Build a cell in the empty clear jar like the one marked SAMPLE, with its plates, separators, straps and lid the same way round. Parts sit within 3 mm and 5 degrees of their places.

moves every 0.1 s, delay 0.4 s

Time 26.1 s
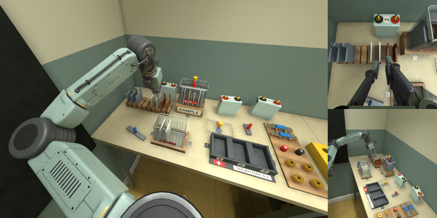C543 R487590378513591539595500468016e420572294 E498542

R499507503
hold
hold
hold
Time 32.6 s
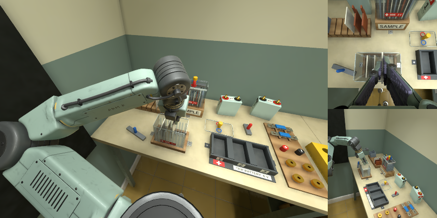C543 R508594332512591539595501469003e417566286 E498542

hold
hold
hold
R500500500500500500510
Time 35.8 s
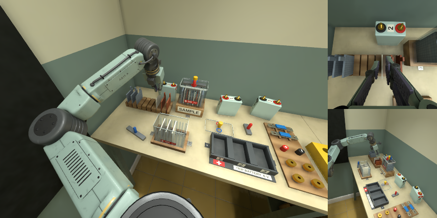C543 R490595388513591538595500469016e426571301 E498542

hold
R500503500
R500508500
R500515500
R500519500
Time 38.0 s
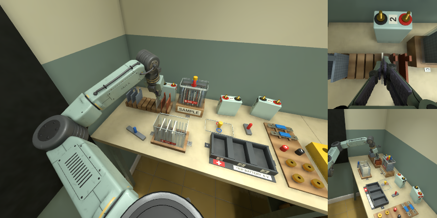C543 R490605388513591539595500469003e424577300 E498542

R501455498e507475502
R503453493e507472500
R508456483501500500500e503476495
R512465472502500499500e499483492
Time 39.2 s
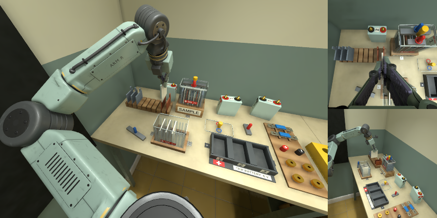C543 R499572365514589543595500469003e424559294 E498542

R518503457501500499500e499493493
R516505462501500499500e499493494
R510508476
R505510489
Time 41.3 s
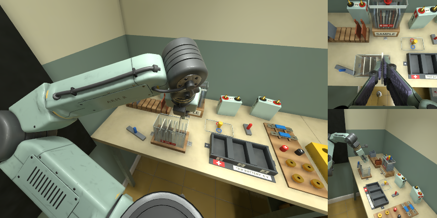C542 R514582328513588545595501469003e421557287 E498542

R500527500e496512500
R500520500
R500514500
R500508500
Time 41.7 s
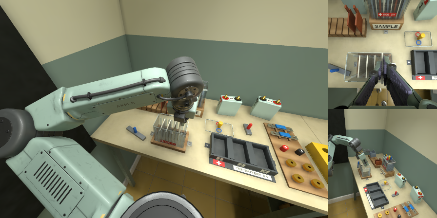C543 R514595330512591539595501469003e421560289 E498542

R500503500
hold
hold
R500500500500500500510
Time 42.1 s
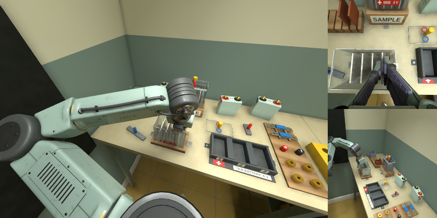C543 R514604330512591539595501469003e419565290 E498542

R500500500500500500506
hold
hold
hold
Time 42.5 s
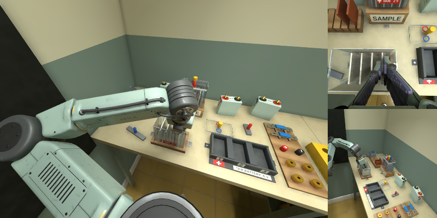C543 R514605330512591539595501469003e419565290 E498542

hold
R500494500
R500487500
R499476501
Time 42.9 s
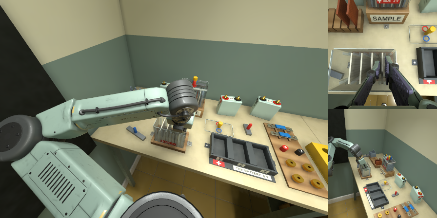C543 R514605330512591539595501469012e419565290 E498542

R499468504499500501500e504484500
R496470514496500501500e507485503
R493476527494500502504e508489508
R489486538493500502500e510495513
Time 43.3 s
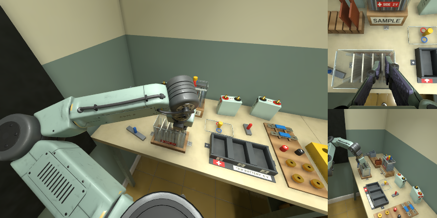C543 R514601330512591539595501469012e420564290 E498542

R487494545492500503500e513498518
R486500547491500503500e515499520
R486503549491500503500e517500522
R486504548492500503500e519500523
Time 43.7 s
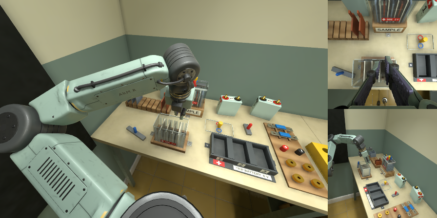C542 R512589338510594533595501469014e423558291 E498542

R486504549492500503500e522499524
R486503548491500503500e526498525
R486504547491500504500e530499527
R488508542493500504500e528501524
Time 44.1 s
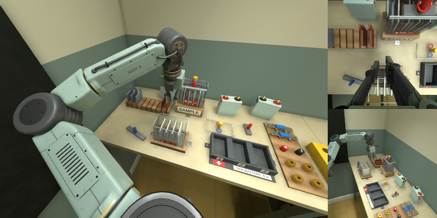C542 R506589359506598519595500469016e429558300 E498542

R490512536495500503500e525503520
R493513523497500502500
R497512510499500501500
R499508503
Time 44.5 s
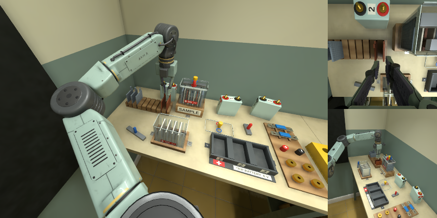C543 R500590380502600505595500468016e441558311 E498542

hold
hold
hold
hold
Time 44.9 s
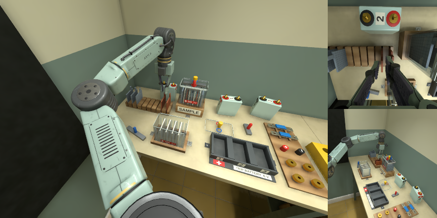C543 R498595388500600500595500468016e448559317 E498542

R500505500
R499510500
R499512500
R500511500
R500507500
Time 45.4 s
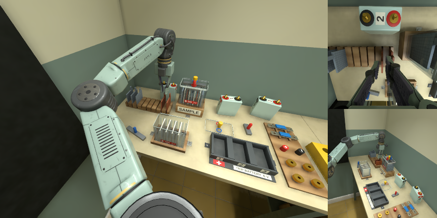C543 R498595388500600500595500468016e448560317 E498542

hold
hold
R500500500500500500484
hold
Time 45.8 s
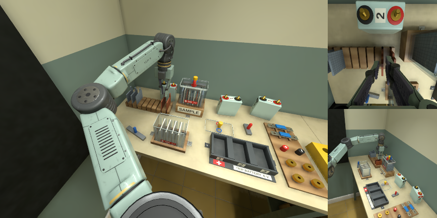C543 R498600388500600500595500468016e447562317 E498542

hold
hold
hold
hold
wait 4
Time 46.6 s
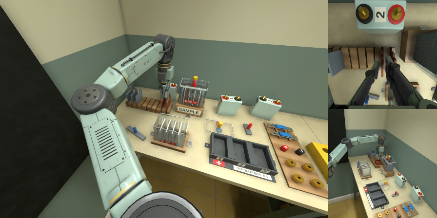C542 R498601388500600500595500468015e446563317 E498542

hold
hold
R500493500
R500485500
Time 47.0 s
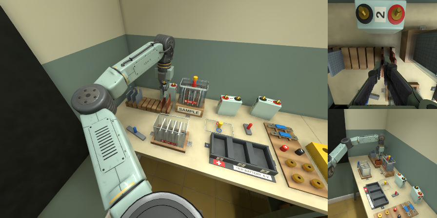C543 R498601388500600500595500468006e446563317 E498542

R500471499e506482498
R500460499
R500452498500498500500
R501451496500494500500e514475498
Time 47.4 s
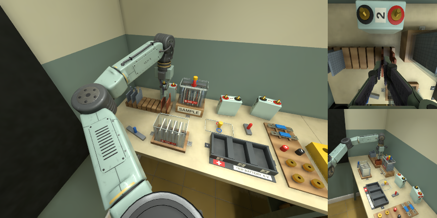C543 R498599388500600500595500468005e447562317 E498542

R501457490500486500500e510475495
R500465485499477501500e505479491
R499478479499467500500e495485488
R500490474499460500500e486489484
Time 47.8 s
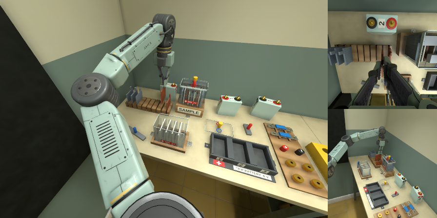C543 R498581387500600500596500471005e451554317 E498542

R500497472498458499500e482490482
R500499471498456499500e482490480
R500500471498456499500e482489477
R499500471498456499500e483488476
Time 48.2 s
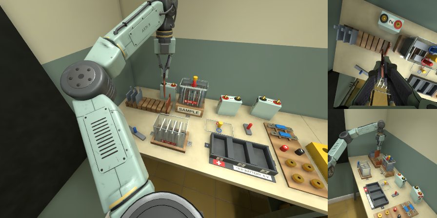C543 R497568380500600500599500511005e452545313 E498542

R500499472498456498500e483496480
R500500471499455498500e482499480
R500500471499456498500e482502482
R500499471499456498500e483502482
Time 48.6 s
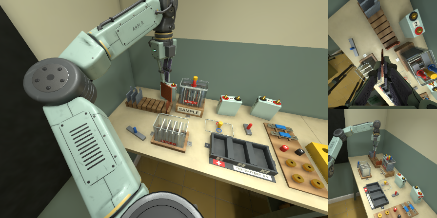C543 R497568367502600498572500569005e444541304 E498542

R500500472499455498500e483504482
R499500473499456498500e484504482
R500499472500457498500e486501480
R500499471500456498500e487502481
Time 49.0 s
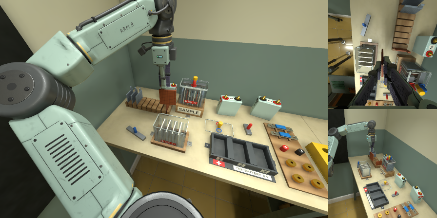C543 R497568355506600500513499599005e436539295 E498542

R500499472500456499500e488501481
R499500475500459499500e491499483
R500502478501464499500e493499484
R500504482501472499500e494503491
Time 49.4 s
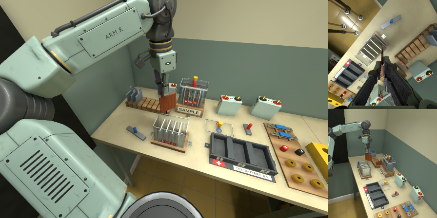C543 R497568342507600505448499586005e429540287 E498542

R500507489500482499500e495505496
R499508495500491499500
R500505498
R500501499
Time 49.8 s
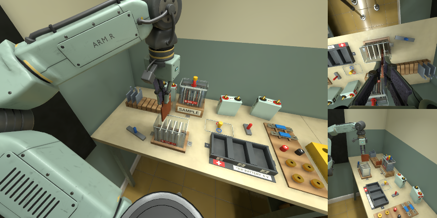C542 R497569332504599510410499543005e425540279 E498542

hold
hold
hold
R500502499
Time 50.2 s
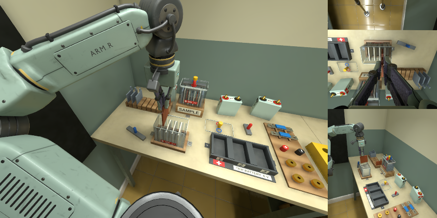C543 R497572329503599511405500532005e423541277 E498542

R500505499
R500506498
R500506498499500499500
R500507499499500500500
R500508502498500501500
R501512505495500502500
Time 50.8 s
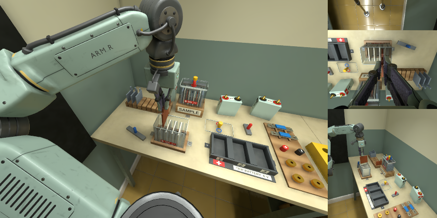C543 R497573329503599510405500532005e423542277 E498542

R502517507494500502500
R502524506495500502500e503504511
R501528504496500501500e500506507
R501530501
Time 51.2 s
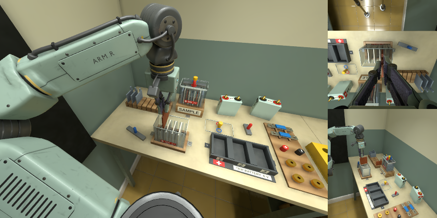C543 R497577329503600509405500532005e422543278 E498542

R500531500
R500526500
R500520500
R500512500
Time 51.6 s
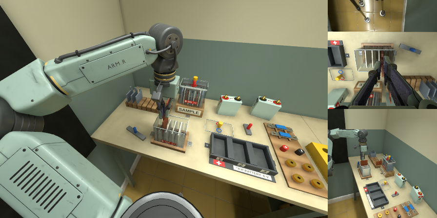C543 R497587331500600500405500532005e424545283 E498542

R500507500
R500503500
hold
hold
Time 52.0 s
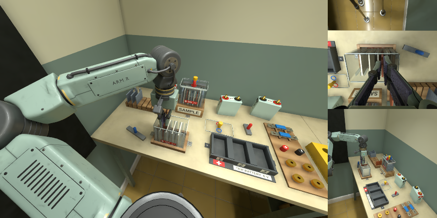C543 R498599331501600500405501532005e421551284 E498542

hold
R500499500500500500510
R500499500500500500506
hold
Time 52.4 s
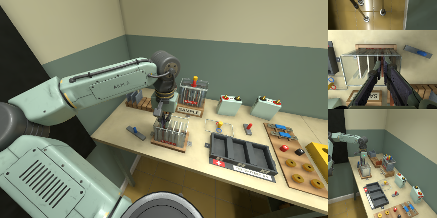C543 R498601331501600500405501532005e421552284 E498542

hold
hold
hold
R500494500e501494497
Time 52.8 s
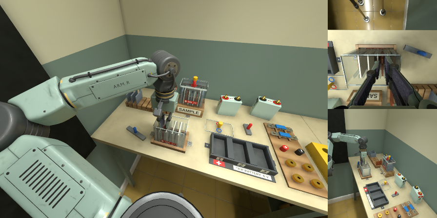C542 R498601331501600500405501532012e421552284 E498542

R500487500
R498479502
R494474507500500500504
R486476519
R478484531e503498504
R472492539e503502507
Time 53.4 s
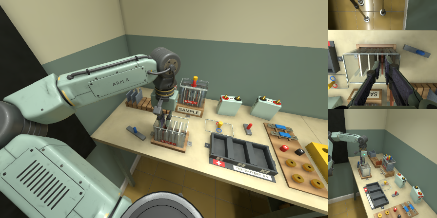C542 R498598331501600500405501532012e422550284 E498542

R470498541e503505510
R470502542e504507513
R470503542501500501500e505507514
R470503542e506506514
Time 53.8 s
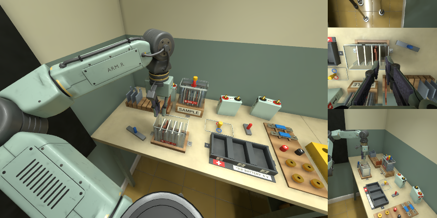C542 R492588340501600500405501532016e423548284 E498542

R470503542e508505516
R469503542e510505518
R470503543e513505520
R470503542e515505522
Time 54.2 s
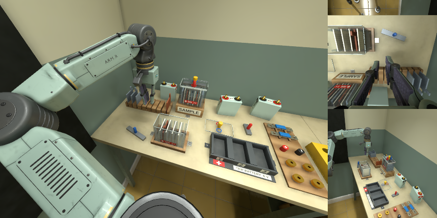C543 R479588358501600499405501532016e425551290 E498542

R470503543e518506523
R470504543e523504526
R471504542
R473506539
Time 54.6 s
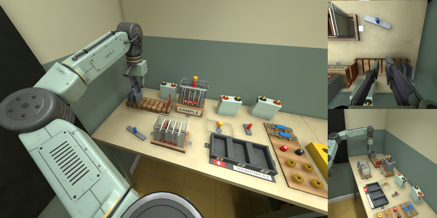C543 R466589376501600499405501532016e430553298 E498542

R478511534
R487513522
R494512512
R498507505
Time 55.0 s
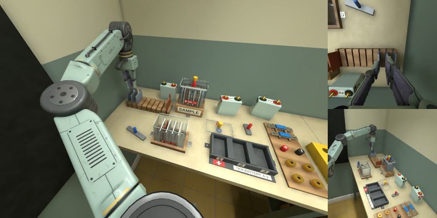C542 R453590395501600499405502532016e440555310 E498542

hold
hold
hold
hold
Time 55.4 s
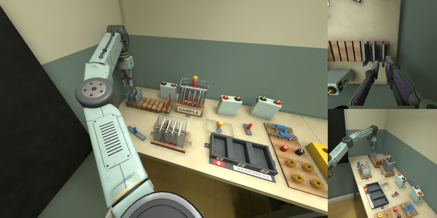C543 R446595405501600499405501532016e450559318 E498542

R500505501
R500510501500500501500
R500512501
R501511500
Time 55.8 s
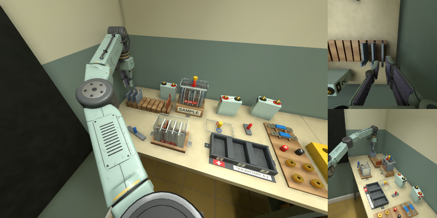C542 R446595405500600500405500532016e450559318 E498542

R501506500
R500502500
R500500500500500500484
hold
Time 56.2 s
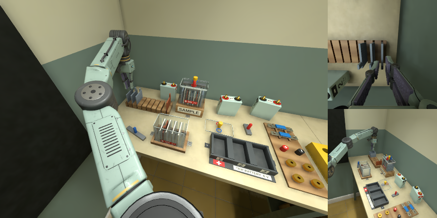C543 R446600406499600500405499532016e449561318 E498542

hold
hold
hold
hold
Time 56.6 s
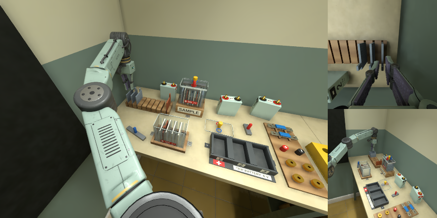C542 R446601406499600500405499532013e448562318 E498542

hold
hold
R499494498
R498486495
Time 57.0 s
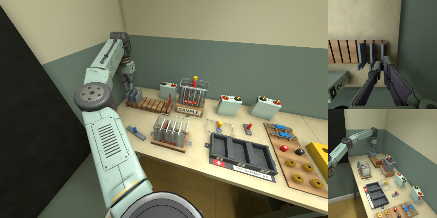C543 R446601406499600500405499532006e448562318 E498542

R497474490e498484493
R496463486
R496455483
R499454480
R506458474500500499500
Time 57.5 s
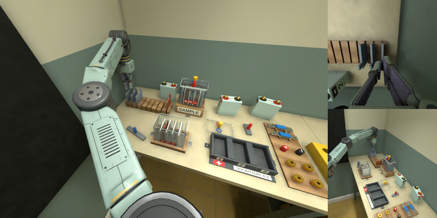C543 R446598404499600500405499532005e447560317 E498542

R515464469501500499500e482479474
R524475466e479483470
R532485464501500499500e478490471
R536494463e479495473
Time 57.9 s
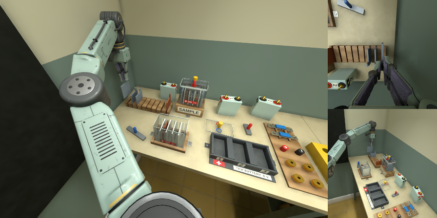C543 R445580397499600500405499532005e446551313 E498542

R537498464500500499500e483496477
R538499465501500499500e487496481
R540499464501500498500e489496481
R539500464501500498500e492496484
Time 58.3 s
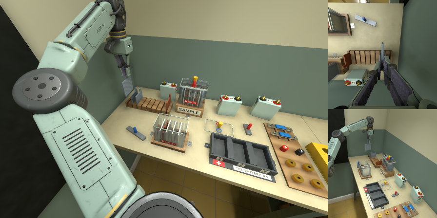C543 R454568382500600503405499532005e437544300 E498542

R539500465e494495486
R539500464501500499500e496494488
R540499464501500499500e498494490
R539499464501500498500
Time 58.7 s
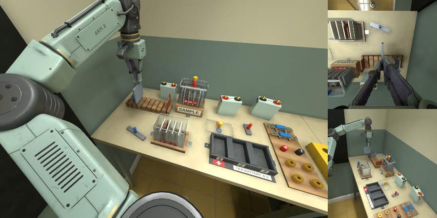C543 R471568366501600505405499532005e430542290 E498542

R538500465e500504504
R535502467501500499500e501506508
R531504472e502500504
R521506481e502498501
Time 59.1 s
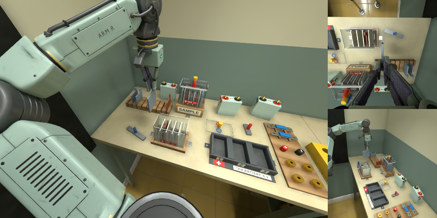C542 R487568351501600508405499532005e428539285 E498542

R511508491e499501501
R505506497500500499500e498503501
Re499502500
hold
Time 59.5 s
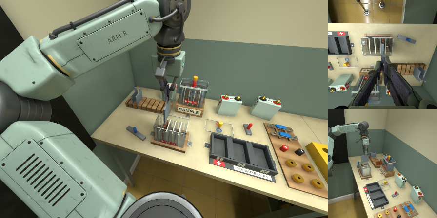C543 R502569336502599510405499531005e429539285 E498542

hold
hold
R500502499
R500505498
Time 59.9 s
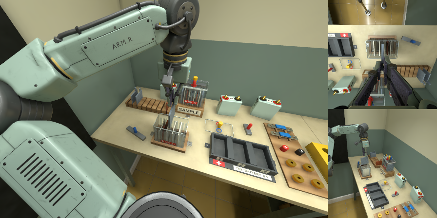C543 R505571333503599510405500531005e429540286 E498542

R499506498
R499506498
R500507499499500500500
R501509502498500500500
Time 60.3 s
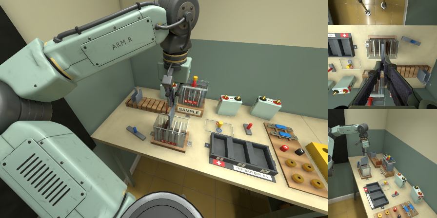C543 R505572333503599510405500532005e429540286 E498542

R502514505495500501500
R502519507493500502500e506501512
R502524506495500502500e504504510
R502529504497500501500e500509508
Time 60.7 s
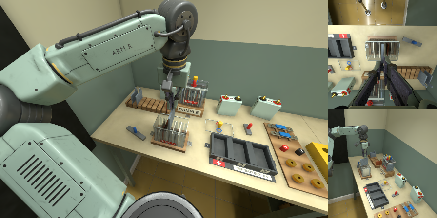C542 R505575333503600509405500532005e427541286 E498542

R501531502e496512505
R500531500e495512503
R500526499
R500520500
